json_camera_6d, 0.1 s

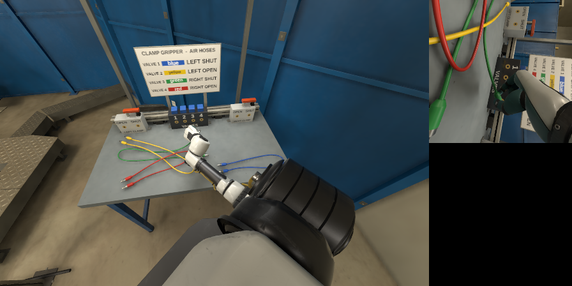R -100 -47 861, 32 -17 93, -90 -37 24, 2, tips 16 36 124, 16 61 125, 6 45 63, -10 42 56, -22 42 51. Base. Head -48 49. Camera 688, 0 -65 -76
{"arm": {"position": [-0.100, -0.047, 0.861], "rotation": [-0.301, 0.916, 0.267, -0.899, -0.366, 0.241], "gripper": 0.002, "thumb": [0.016, 0.036, 0.124], "index": [0.016, 0.061, 0.125], "middle": [0.006, 0.045, 0.063], "ring": [-0.010, 0.042, 0.056], "little": [-0.022, 0.042, 0.051]}, "base": [0.000, 0.000, 0.000], "head": [-0.839, 0.856]}

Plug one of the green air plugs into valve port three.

{"arm": {"position": [-0.108, -0.064, 0.870], "rotation": [-0.107, 0.969, 0.221, -0.977, -0.144, 0.158], "gripper": 0.000, "thumb": [0.017, 0.052, 0.118], "index": [0.019, 0.043, 0.119], "middle": [0.006, 0.045, 0.064], "ring": [-0.010, 0.042, 0.056], "little": [-0.022, 0.042, 0.051]}, "base": [0.000, 0.000, 0.001], "head": [-0.839, 0.856]}
